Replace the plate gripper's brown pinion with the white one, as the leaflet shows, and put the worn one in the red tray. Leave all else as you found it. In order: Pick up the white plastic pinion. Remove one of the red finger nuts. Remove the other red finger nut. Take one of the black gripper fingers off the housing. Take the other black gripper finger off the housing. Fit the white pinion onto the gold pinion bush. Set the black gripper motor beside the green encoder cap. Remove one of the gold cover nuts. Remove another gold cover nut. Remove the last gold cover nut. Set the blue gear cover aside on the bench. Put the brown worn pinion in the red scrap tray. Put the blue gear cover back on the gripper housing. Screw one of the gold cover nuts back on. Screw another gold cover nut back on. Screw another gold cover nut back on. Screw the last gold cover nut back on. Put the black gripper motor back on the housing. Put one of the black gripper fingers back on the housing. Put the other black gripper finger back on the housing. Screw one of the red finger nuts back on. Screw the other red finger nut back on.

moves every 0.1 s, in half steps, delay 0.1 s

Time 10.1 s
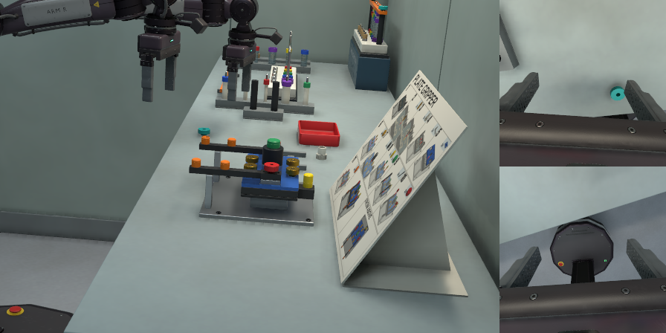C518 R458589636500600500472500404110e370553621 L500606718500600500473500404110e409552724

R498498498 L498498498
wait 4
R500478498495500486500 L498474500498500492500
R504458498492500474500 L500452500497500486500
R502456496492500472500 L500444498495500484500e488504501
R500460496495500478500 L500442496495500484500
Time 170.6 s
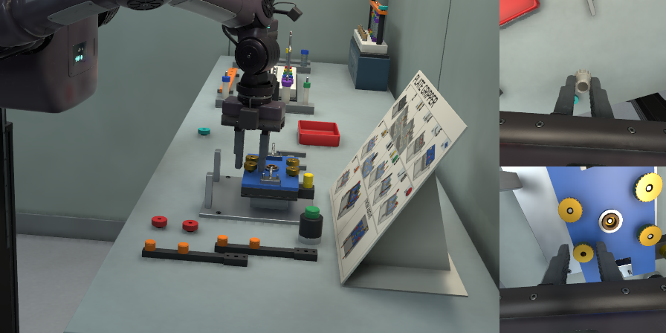C518 R507610587500600500594500466033e461519533 L509586683500600500452500412017e452508729

R496498500500610500500e500496504
R496498500502610500500
R498498500500608500500e504508500
R498500498500588500500e502494506
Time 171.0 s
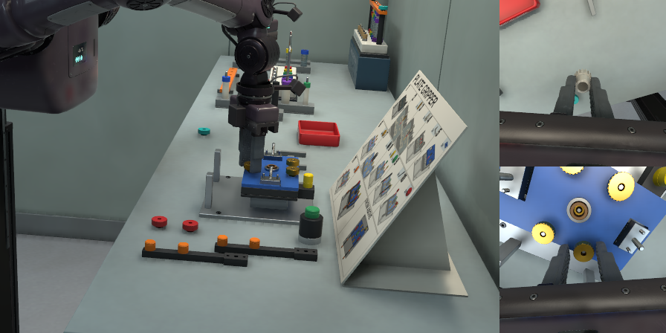C518 R507610587500600500538500407033e461519533 L509586683500600500452500412017e451508729

R498498498500544500500
hold
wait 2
R496500498500500500467
hold
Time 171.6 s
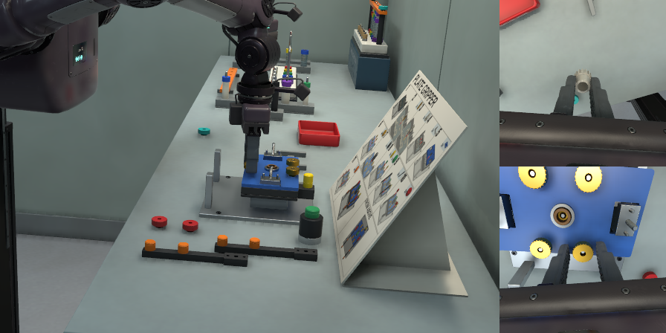C518 R507610587500600500509500400033e461518533 L509586683500600500452500412017e452508729

hold
hold
hold
hold
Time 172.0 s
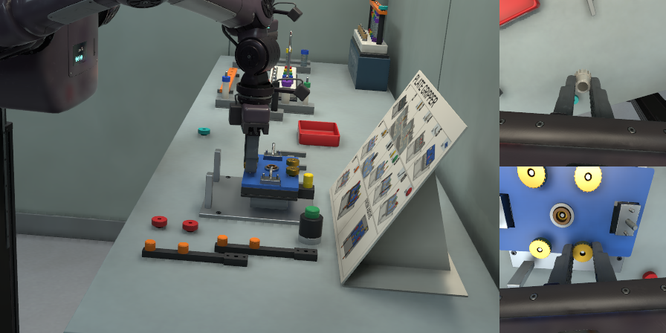C518 R507610587500600500509500400024e461518533 L509586683500600500452500412017e452508729

R498498498500480500500
R498500498500436500500
R498500500500402498500e495478514
R498500500500392498500
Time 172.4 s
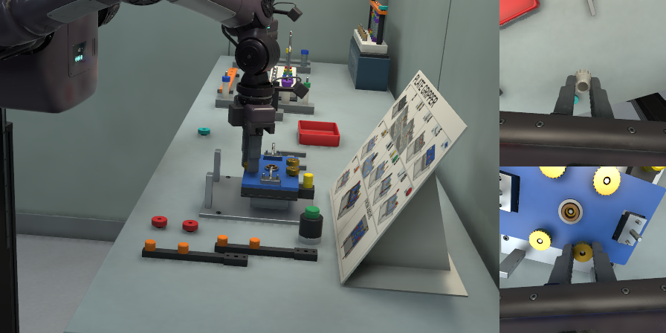C518 R507610587500600500541500409024e460517534 L509586683500600500452500412017e452508729

R498500500500392500500
R498500500500390500500e495476518
R498500500500390500500
R498500500500392500500e494474522
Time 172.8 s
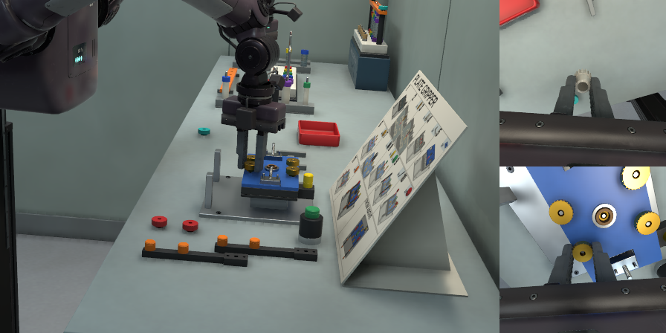C518 R507610587500600500595500469024e459511537 L509586683500600500452500412017e451508729

R496500500500392500500e497484514
R496500500500390500500e501496508
R496500500500390500500e504504500
R496500500500392500500e504504502
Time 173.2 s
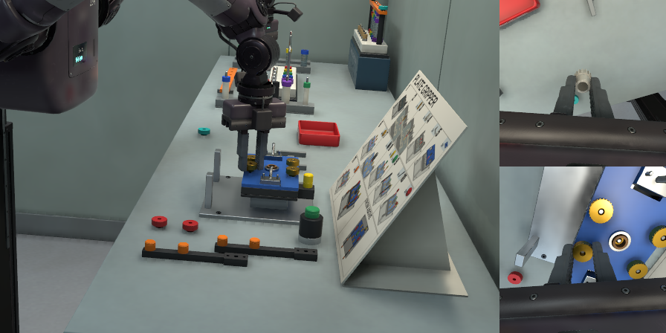C518 R508610587500600500587500550024e457507539 L509586683500600500452500412017e451508729

R496500500500392500500e502502502
R496500500500390500500e504506500
R494500500500390500500
R494498500500392500500e502502502
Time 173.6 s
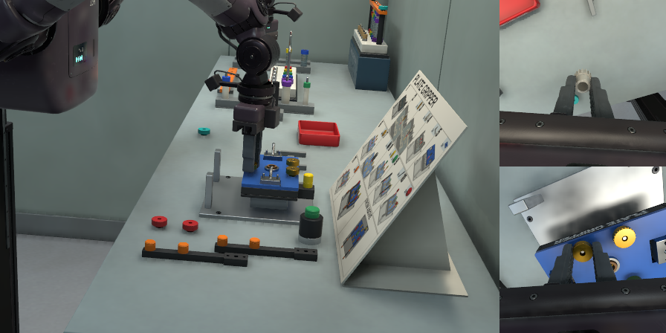C518 R508610587500600500522500598024e457508539 L509586683500600500452500412017e451508729

R494498500500392500500
R494498498500392500500e504504502
R494498498500392500500e504504502
R494498498500392500500e504504504
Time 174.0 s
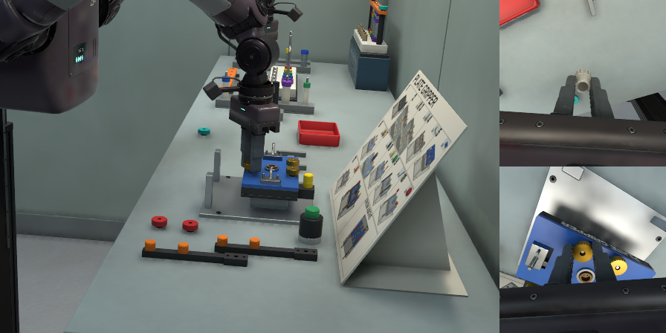C518 R508610587501600500442500582024e457507540 L509586683500600500452500412017e451508729

R494498498500390500500e504504502
R496498498500390500500e504502504
R496496496498392500500e504502504
R496494496500392500500e502502502
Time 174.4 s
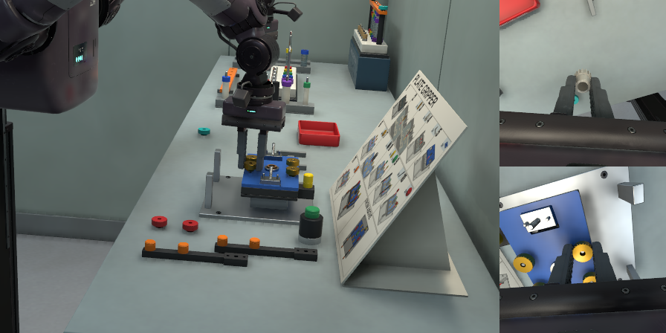C518 R508610587500600500401500512024e457507540 L509586683500600500452500412017e451508729

R496494496500392500500e502500502
R496492498500392498500
R498494498498412500500
R498494498498456500500
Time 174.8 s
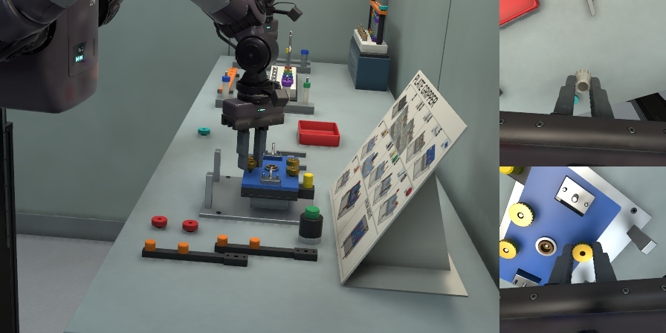C518 R507609587500600501423501436024e456505540 L509586683500600500452500412017e451508729

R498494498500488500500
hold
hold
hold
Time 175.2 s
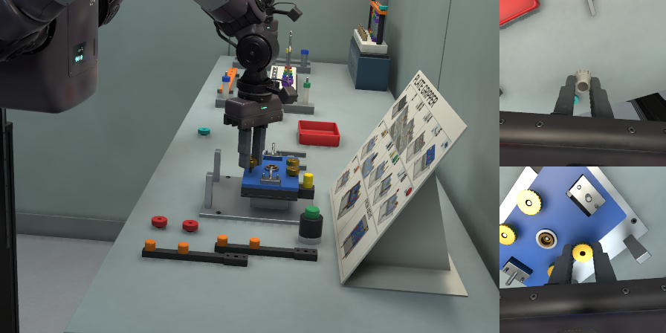C518 R507609587500600500431500427024e456504542 L509586683500600500452500412017e452508729

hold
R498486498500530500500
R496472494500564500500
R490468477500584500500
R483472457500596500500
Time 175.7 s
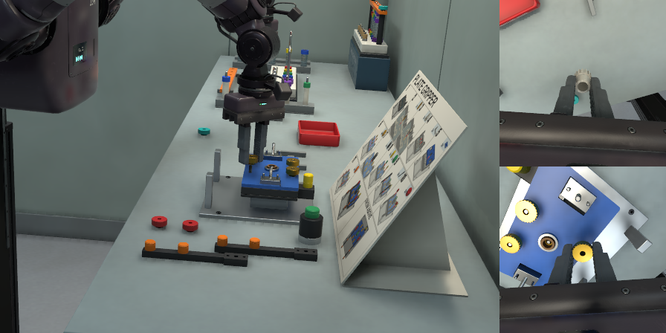C518 R507606587500600500416500446024e455504540 L509586683500600500452500412017e452508729

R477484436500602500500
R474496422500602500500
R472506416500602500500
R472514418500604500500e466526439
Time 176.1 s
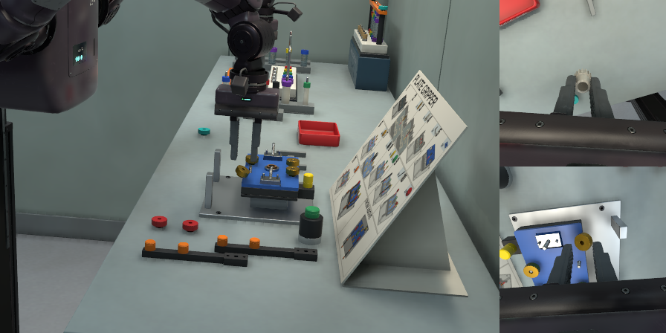C518 R503602574500600500402500519021e450507526 L509586683500600500452500412017e452508729

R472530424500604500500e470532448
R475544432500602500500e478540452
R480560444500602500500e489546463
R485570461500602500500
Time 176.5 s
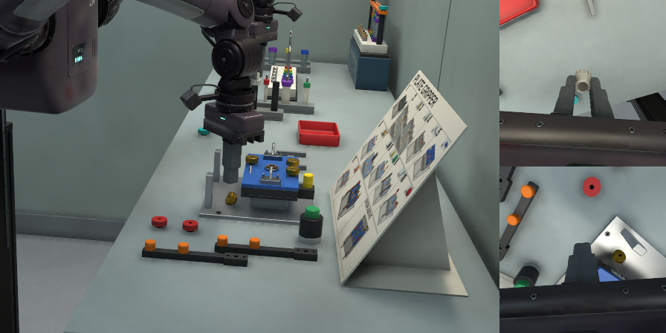C518 R498609557500600501445500583000e442514513 L509586683500600500452500412017e451508729

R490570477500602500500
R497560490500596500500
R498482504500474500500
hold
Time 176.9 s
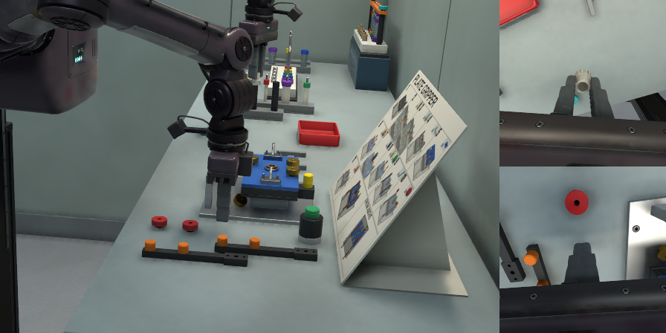C518 R496624551500600501518499598000e443525508 L509586682500600500452500412017e452508729

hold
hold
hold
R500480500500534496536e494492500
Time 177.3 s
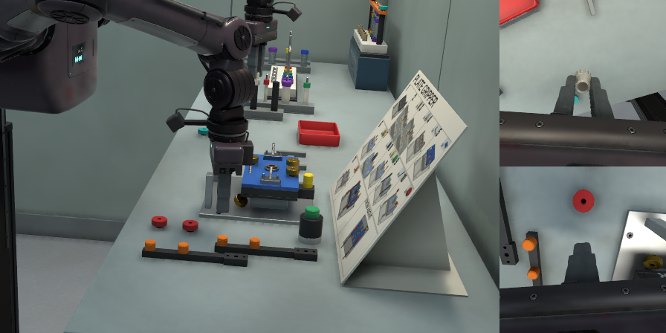C518 R496618552500600501489500599000e442522508 L509586683500600500452500412017e451508729

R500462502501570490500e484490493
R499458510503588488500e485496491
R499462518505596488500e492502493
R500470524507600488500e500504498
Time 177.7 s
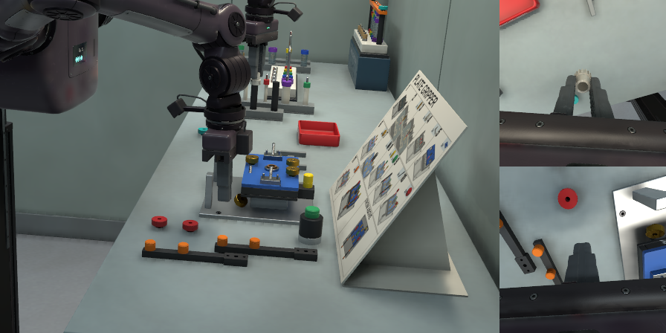C518 R497612553506600500532498595000e438521507 L509586683500600500452500412017e451508729

R502478530511602489500e506502504
R501482534513602489500e510502507
R501484536515602489500e511488513
R497490538517600489500e513484515
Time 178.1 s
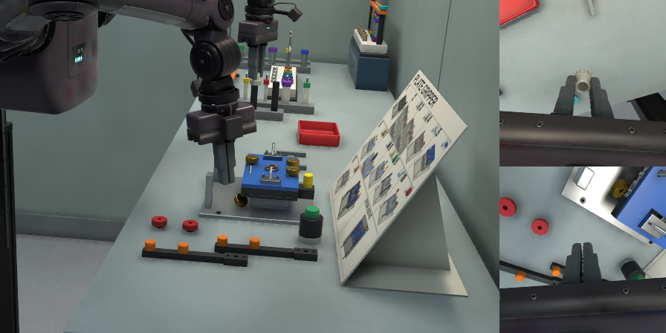C518 R497607559515599499588487545009e438521506 L509586683500600500452500412017e452508729

R497492538519600487500e517496515
R499494538521600488500e519506511
R501496538523600488500e523506516
R501498540527600488500e520490522
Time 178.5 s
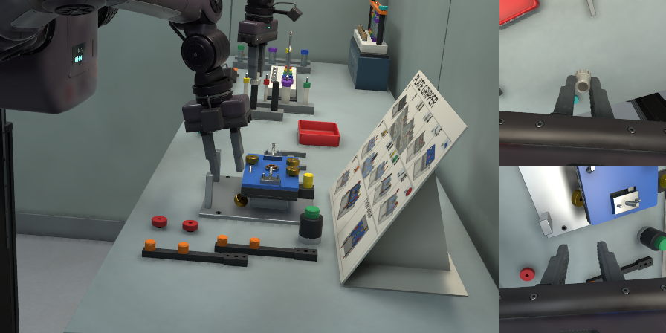C518 R497605567523597499592478469036e441520509 L509586683500600500452500412017e452508729

R499498540529598488500e520486524
R499496538529598486500e522496522
R497498534529590488500e524506522
R498500522519556493500
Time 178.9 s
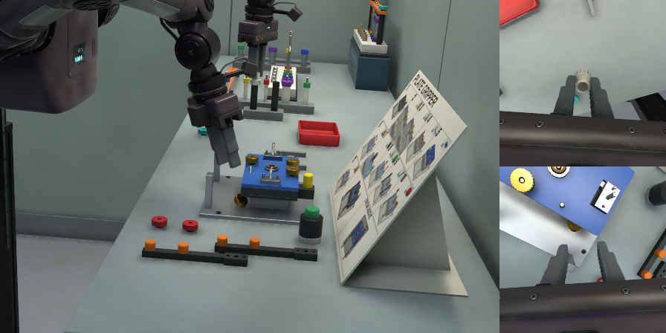C518 R498605576531595498543484411036e446518514 L509586683500600500452500412017e452508729

R498500506
R498498500502502498500
hold
hold
